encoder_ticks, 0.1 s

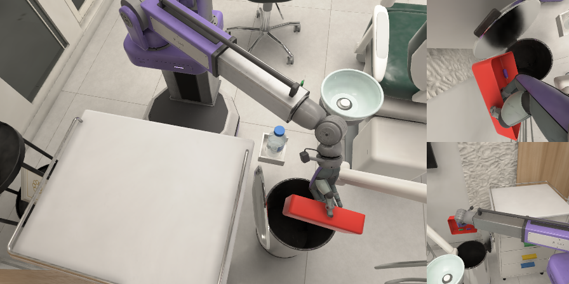R joints -61 88 241 -34 -59 -140, 575 677 862, 89 42 -18, -8 -24 -97, 0, tips 17 41 121, 22 54 121, 5 51 122, -11 47 119, -28 51 106. Torso joints 532. Camera 787 467 1648, -41 -17 -90, -24 97 -8
1355,3048,241,1659,1380,456,0,17,41,121,22,54,121,5,51,122,-11,47,119,-28,51,106,532

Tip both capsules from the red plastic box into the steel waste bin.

1344,3000,224,1564,1485,469,1,16,63,110,20,37,114,5,46,120,-11,44,118,-28,51,107,532
